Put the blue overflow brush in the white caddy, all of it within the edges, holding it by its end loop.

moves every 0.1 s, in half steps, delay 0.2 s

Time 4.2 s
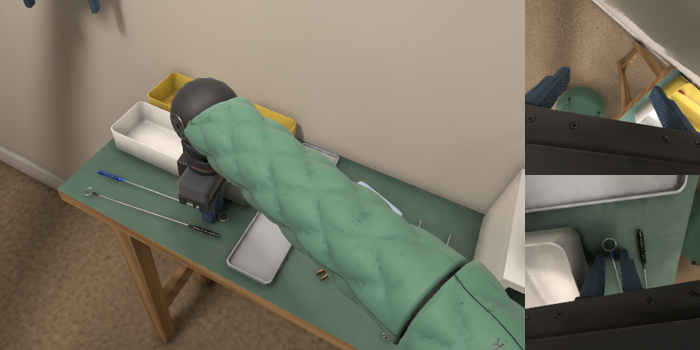C550 R486646353500600500464500407015e553573247 L413606436500600500600500492110e312601379

hold
R500488498
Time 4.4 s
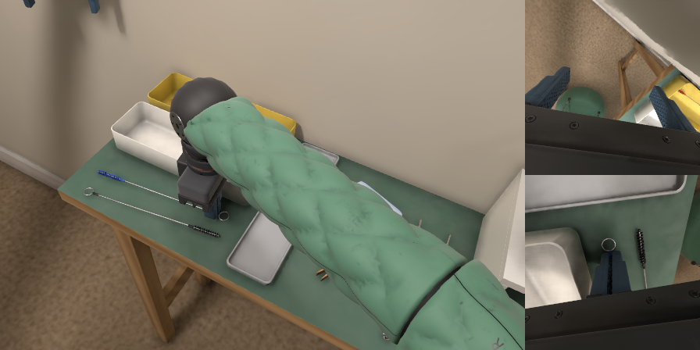C550 R486646352500600500464500407003e553573247 L413606437500600500600500492110e312601379

R500466498
R498434498
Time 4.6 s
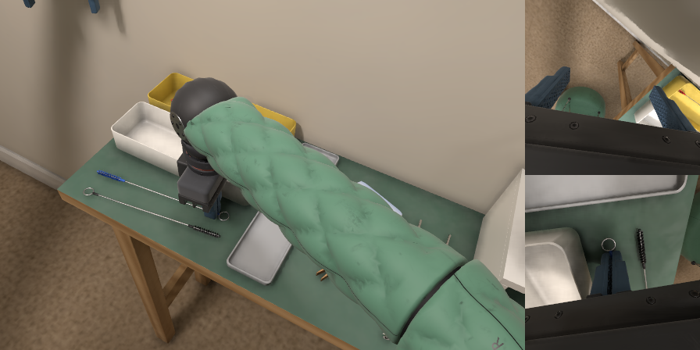C550 R486646352500600500464500407003e553573247 L413606437500600500600500492110e312601379

R496408499
R498394498
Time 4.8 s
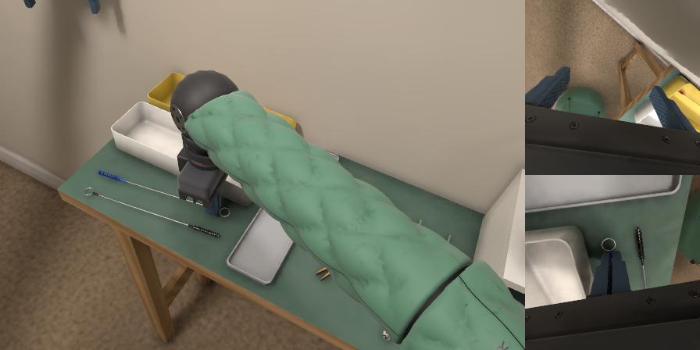C550 R486639353499600500464500407003e553573246 L414606437500600500600500492110e312601379

R498388498
R500392504500502500500e496468513
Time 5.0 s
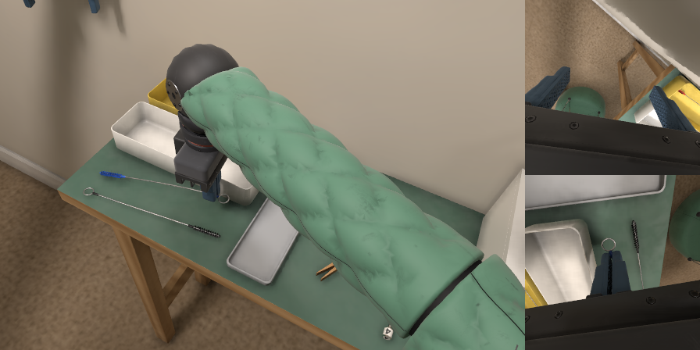C550 R486628353500600500464500407003e553571245 L413606437500600500600500492110e312601379

R504392514500506500500e493462523
R512410535498508500500e490450535
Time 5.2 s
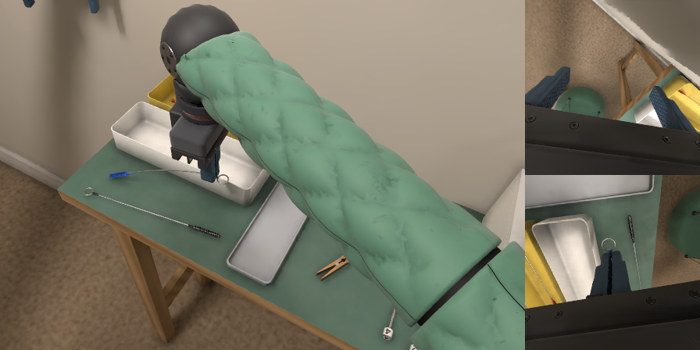C550 R487616353499600501463500407003e553568245 L413606437500600500600500492110e312601379

R524432562500510498500
R529460571500510498500 L498498498
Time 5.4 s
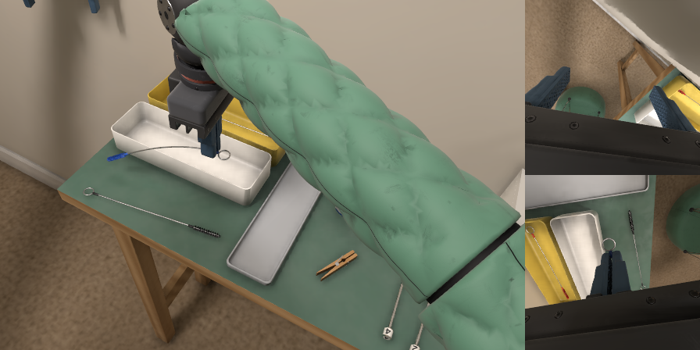C550 R488606357499600500461500408003e552563248 L413606436500600500600500492110e312601379

R526482565500510500500
R517494542502508500500
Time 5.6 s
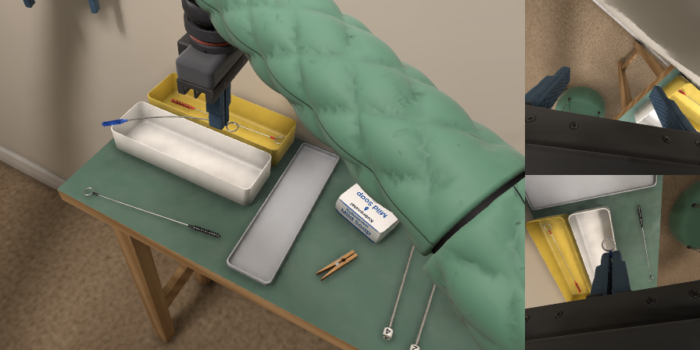C550 R491602365500600499457499410003e550556254 L413606437500600500600500492110e312601379

R506496517
hold
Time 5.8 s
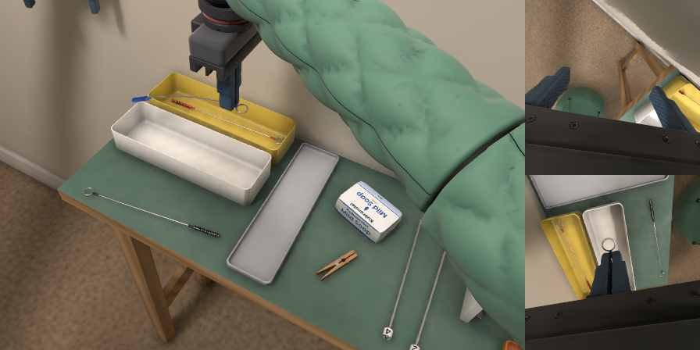C550 R494601370499600499454499411003e549553257 L414607437500600500600500492110e312601379

hold
hold
